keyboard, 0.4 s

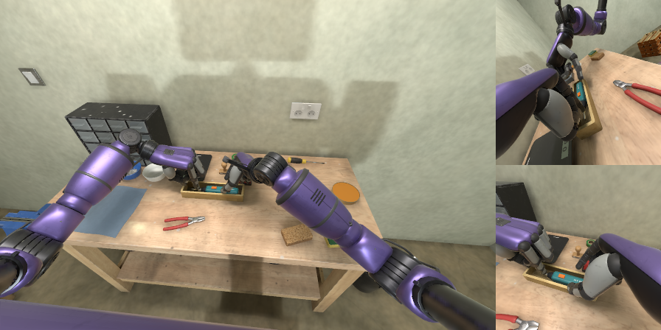R -100 664 620, -55 83 4, 10 2 99, 31, tips 26 42 218, 26 122 220, 11 76 130, -17 70 116, -37 68 104. L -250 705 638, 33 95 -1, -94 33 4, 0, tips 36 -77 140, 30 -85 218, 11 -76 130, -18 -70 116, -39 -68 105. Camera 753, 0 67 74, 100 0 0

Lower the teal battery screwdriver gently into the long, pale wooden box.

R> d49 r48 w5 i6 e2 l1 x1 L> d1 r12 l1
